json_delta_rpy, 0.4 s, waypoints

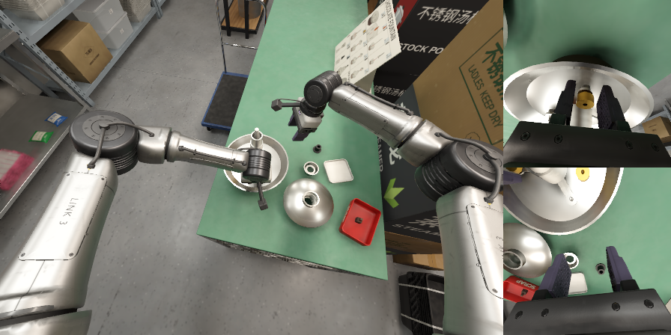R 621 -124 189, -4 18 -98, 98 20 0, 52. L 477 6 90, 19 2 -98, -8 100 0, 33. Base. Camera 221 4 715, 43 3 -90, 6 -100 0

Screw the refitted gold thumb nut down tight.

{"right": {"position": {"x": -0.1, "y": -0.1, "z": 0.1}}, "left": {"position": {"x": 5.1, "y": -10.5, "z": 0.1}, "rotation": {"roll": 0.0, "pitch": 0.0, "yaw": 50.0}}, "base": {"forward": 0.0, "left": -0.1, "turn_left": 0.0}}
